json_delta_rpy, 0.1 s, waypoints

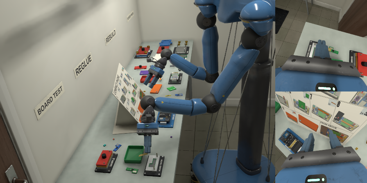R 455 -281 141, 68 18 -71, 26 -97 0, 50. L 658 288 112, 31 68 -67, 91 -42 0, 1. Base. Camera 899 1255 937, -21 -86 -46, -95 29 -12

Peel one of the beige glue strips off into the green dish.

{"right": {"position": {"x": 0.7, "y": -0.4, "z": 0.2}, "rotation": {"roll": 0.1, "pitch": 0.4, "yaw": 0.0}}, "left": {"position": {"x": 19.4, "y": -71.5, "z": -12.3}, "rotation": {"roll": 0.3, "pitch": -0.2, "yaw": -0.6}, "grip": 0.00}, "base": {"forward": 0.0, "left": 0.1, "turn_left": 0.0}}
